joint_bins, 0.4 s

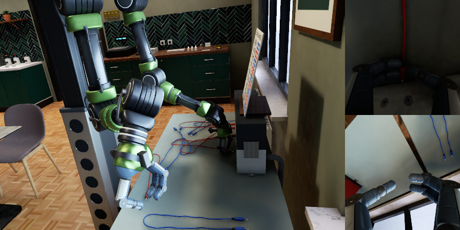R joints 45 -3 120 -34 -95 -114, 320 -538 297, 15 -6 -99, 47 88 2, 24, tips 0 -21 129, 12 20 130, -12 20 131. L joints -9 2 64 -41 -56 -82, 471 204 0, 9 -11 -99, 41 91 -6, 8, tips 0 14 127, 12 -10 130, -12 -12 131. Torso joints 811. Base. Camera 512 -962 679, -24 90 -36, 97 21 -11

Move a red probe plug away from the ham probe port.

128 128 128 128 128 128 50 128 128 128 128 128 128 128 128 128 128 128 128 128 128 128 0 128 118 121 128 135 123 128 135 123 128 128 128 128
